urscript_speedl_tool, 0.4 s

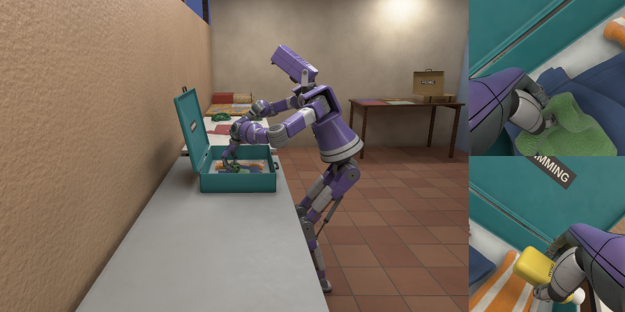R 12 479 2079, -14 99 0, -99 -14 2, 44, tips 15 17 124, 21 77 125, 4 77 125, -13 76 122. L -20 590 1808, 32 95 -1, 95 -32 -2, 5, tips 18 -38 124, 23 -59 125, 4 -58 125, -13 -53 122. Base. Camera 683, -1 28 96, 100 2 0

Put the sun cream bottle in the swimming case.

speedl(in_tool([0.000, 0.000, 0.000, 0.00, 0.00, 0.00]), a=5) # right
rq_move(177) # right
set_thumb([0.000, 0.000, 0.000]) # right
set_index([0.000, 0.000, 0.000]) # right
set_middle([0.000, 0.000, 0.000]) # right
set_ring([0.000, 0.000, 0.000]) # right
speedl(in_tool([0.001, -0.057, 0.028, -0.14, 0.00, 0.00]), a=5) # left
rq_move(255) # left
set_thumb([0.000, 0.000, 0.000]) # left
set_index([0.000, 0.000, 0.000]) # left
set_middle([0.000, 0.000, 0.000]) # left
set_ring([0.000, 0.000, 0.000]) # left
set_base([0.000, 0.000, 0.000])
